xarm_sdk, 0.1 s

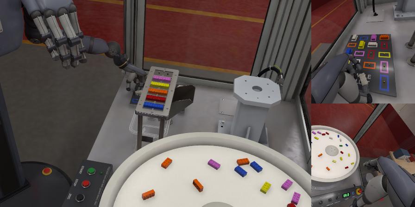R 610 -11 1381, 0 0 -100, 100 0 0, 96, tips 15 -12 123, 21 106 124, 4 106 125, -13 107 122, -28 104 102. L 176 575 745, 36 -20 -91, -37 -93 6, 26, tips 16 -19 106, 17 -75 108, 7 -44 68, -10 -41 61, -22 -40 55. Base. Camera 1146 -297 1721, -55 56 -62, 68 73 6
right.set_servo_cartesian([610.3, -10.7, 1380.8, -180.0, 0.0, 90.0])
right.set_gripper_position(850)
right.move_thumb(14.9, -12.0, 123.1)
right.move_index(21.1, 105.6, 124.2)
right.move_middle(4.0, 106.3, 125.3)
right.move_ring(-12.5, 106.7, 121.6)
right.move_little(-28.1, 104.3, 102.2)
left.set_servo_cartesian([175.8, 575.0, 745.2, 176.4, -23.9, -20.0])
left.set_gripper_position(227)
left.move_thumb(16.5, -18.5, 106.5)
left.move_index(16.8, -74.5, 107.5)
left.move_middle(6.7, -43.7, 68.2)
left.move_ring(-9.7, -40.5, 61.4)
left.move_little(-21.5, -39.8, 55.4)
base.move(0.0, 0.0, 0.0)

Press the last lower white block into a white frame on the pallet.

right.set_servo_cartesian([610.3, -10.3, 1380.9, -180.0, 0.0, 90.0])
left.set_servo_cartesian([175.3, 574.7, 750.4, 177.0, -19.7, -20.5])
left.set_gripper_position(229)
left.move_thumb(16.4, -18.1, 106.8)
left.move_middle(6.7, -43.7, 73.7)
left.move_ring(-9.8, -40.4, 63.6)
left.move_little(-21.5, -39.6, 56.7)
